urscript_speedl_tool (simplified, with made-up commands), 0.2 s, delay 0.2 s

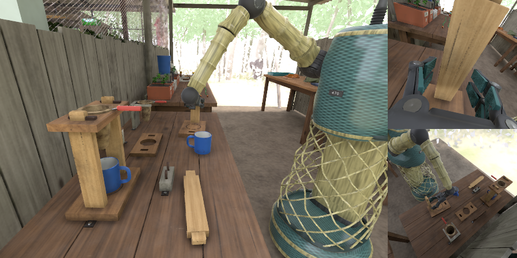R 12 278 1142, 11 38 92, 99 1 -13, 76. Base. Camera 1187, 1 36 93, 100 -2 0

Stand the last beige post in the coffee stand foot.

speedl(in_tool([-0.005, 0.001, -0.109, 0.00, 0.00, 0.00]), a=5)
rq_move(83)
set_base([0.000, 0.000, 0.00])
